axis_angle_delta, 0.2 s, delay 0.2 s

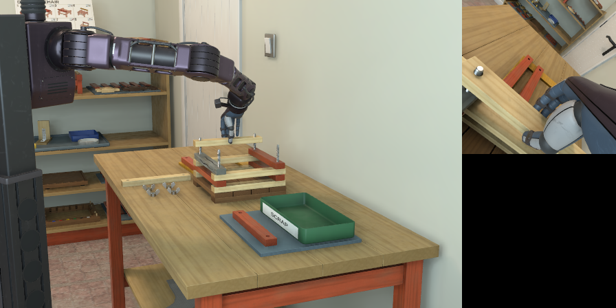R 544 -284 143, 0 0 -100, 57 82 0, 25, tips 13 21 104, 18 57 105, 3 58 105, -10 58 103, -23 54 92. Base. Camera -1029 -1426 544, 79 57 -23, 58 -81 -1

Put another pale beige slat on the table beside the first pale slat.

position: -0.1 0.0 4.3; rotation: 0.18 0.18 -0.97 0.1; gripper: 1.1; thumb: 0.0 0.6 -0.1; index: -0.1 -0.5 -0.1; middle: 0.0 -0.2 0.0; ring: 0.0 -0.2 -0.1; little: 0.0 0.0 0.0
base: 0.0 0.0 0.0
